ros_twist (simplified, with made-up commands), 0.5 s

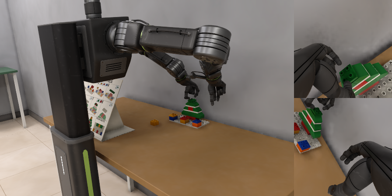R 443 -274 162, 1 -1 -100, 90 43 1, 56, tips 13 5 104, 20 73 105, 5 73 105, -9 34 55, -19 34 49. L 528 -59 117, -1 -2 -100, -100 -5 1, 24, tips 13 -14 91, 14 -64 91, 5 -37 55, -9 -35 48, -18 -35 44. Base. Camera -491 -1044 506, 58 78 -25, 79 -61 -8

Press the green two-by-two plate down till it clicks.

right_twist: {linear: {x: 0.000, y: 0.001, z: 0.000}, angular: {x: 0.00, y: 0.00, z: 0.00}}
right_gripper: {position: 0.055}
right_thumb: {thumb_x: 0.000, thumb_y: 0.000, thumb_z: 0.000}
right_index: {index_x: 0.000, index_y: 0.000, index_z: 0.000}
right_middle: {middle_x: 0.000, middle_y: 0.000, middle_z: 0.000}
right_ring: {ring_x: 0.000, ring_y: 0.000, ring_z: 0.000}
right_little: {little_x: 0.000, little_y: 0.000, little_z: 0.000}
left_twist: {linear: {x: 0.000, y: 0.001, z: 0.000}, angular: {x: 0.00, y: 0.00, z: 0.00}}
left_gripper: {position: 0.024}
left_thumb: {thumb_x: 0.000, thumb_y: 0.000, thumb_z: 0.000}
left_index: {index_x: 0.000, index_y: 0.000, index_z: 0.000}
left_middle: {middle_x: 0.000, middle_y: 0.003, middle_z: 0.010}
left_ring: {ring_x: 0.000, ring_y: 0.002, ring_z: 0.011}
left_little: {little_x: 0.002, little_y: 0.003, little_z: 0.011}
cmd_vel: {linear: {x: 0.000, y: 0.000}, angular: {z: 0.000}}
